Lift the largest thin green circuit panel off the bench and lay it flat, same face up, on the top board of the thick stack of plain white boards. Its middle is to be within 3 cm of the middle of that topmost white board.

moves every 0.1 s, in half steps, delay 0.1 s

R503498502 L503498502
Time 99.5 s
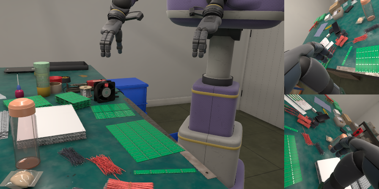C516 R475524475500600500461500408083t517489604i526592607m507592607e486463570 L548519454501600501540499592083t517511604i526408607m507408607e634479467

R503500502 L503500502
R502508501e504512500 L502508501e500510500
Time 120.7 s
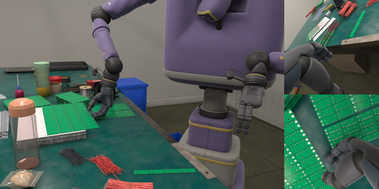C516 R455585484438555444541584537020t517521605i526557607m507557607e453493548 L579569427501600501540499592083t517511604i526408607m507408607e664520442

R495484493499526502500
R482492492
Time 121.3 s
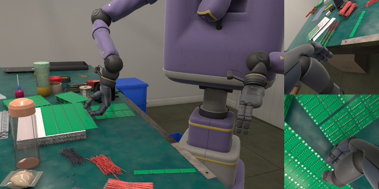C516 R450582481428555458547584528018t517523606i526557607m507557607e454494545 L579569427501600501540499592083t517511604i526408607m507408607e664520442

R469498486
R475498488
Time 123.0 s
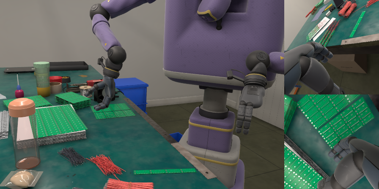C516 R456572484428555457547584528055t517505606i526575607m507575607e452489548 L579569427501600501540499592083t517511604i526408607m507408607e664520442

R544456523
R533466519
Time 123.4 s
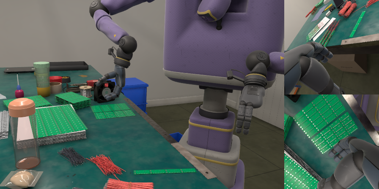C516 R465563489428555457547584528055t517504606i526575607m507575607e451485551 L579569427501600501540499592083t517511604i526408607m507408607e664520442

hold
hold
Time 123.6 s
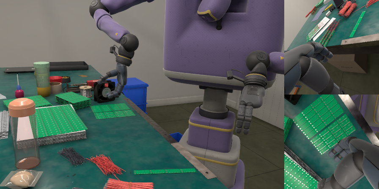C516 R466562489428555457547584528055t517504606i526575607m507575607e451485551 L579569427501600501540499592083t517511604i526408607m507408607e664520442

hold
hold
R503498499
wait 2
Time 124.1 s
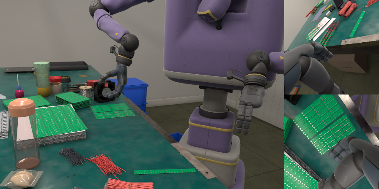C516 R466562489428555457547584528055t517504606i526575607m507575607e451485551 L579569427501600501540499592083t517511604i526408607m507408607e664520442

hold
hold
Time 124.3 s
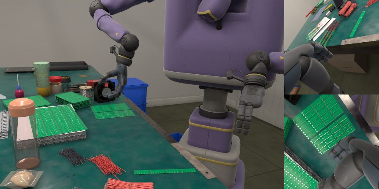C516 R466562489428555457547584528055t517504606i526575607m507575607e451485551 L579569427501600501540499592083t517511604i526408607m507408607e664520442

hold
hold
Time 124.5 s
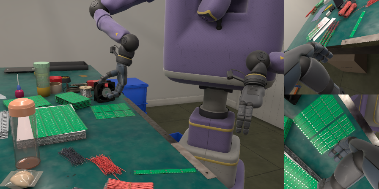C516 R466562489428555457547584528055t517504606i526575607m507575607e451485551 L579569427501600501540499592083t517511604i526408607m507408607e664520442

hold
hold
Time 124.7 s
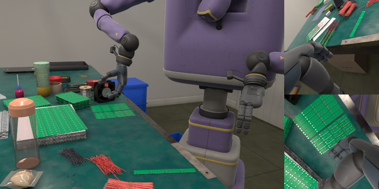C516 R466562489428555457547584528055t517504606i526575607m507575607e451485551 L579569427501600501540499592083t517511604i526408607m507408607e664520442

hold
hold
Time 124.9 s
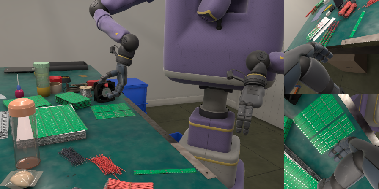C516 R466562489428555457547584528055t517504606i526575607m507575607e451485551 L579569427501600501540499592083t517511604i526408607m507408607e664520442

done
